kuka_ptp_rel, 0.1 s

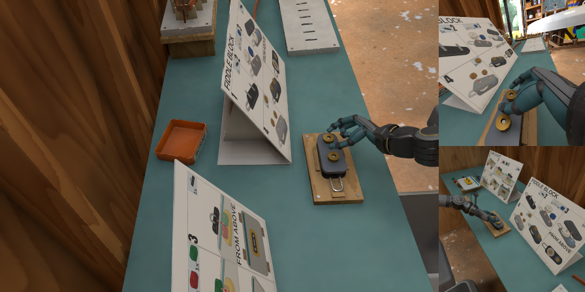R joints -101 66 -82 124 4 29 149, 489 62 80, 83 -8 -56, -10 -99 0, 24, tips 13 14 104, 13 65 105, 5 36 62. Torso joints 463. Base. Camera 675 615 724, 10 -65 -76, -99 -2 -12

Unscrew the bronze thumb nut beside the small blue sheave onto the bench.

PTP_REL {A1 0.52, A2 0.74, A3 0.87, A4 -0.30, A5 0.57, A6 0.27, A7 0.92}
